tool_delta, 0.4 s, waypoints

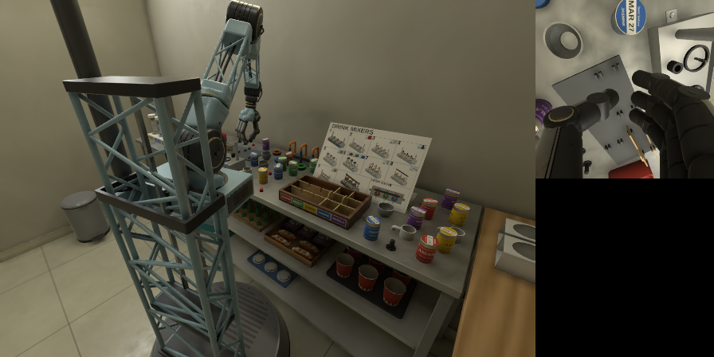R -132 439 1359, -16 98 -11, -84 -19 -50, 16, tips 0 -20 176, 30 18 178, 0 19 178, -30 18 178. Base. Camera 1367, -1 46 89, 100 3 0

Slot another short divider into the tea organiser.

R357543508501506465501t500499500i500500500m500500500r500500500 B500500500
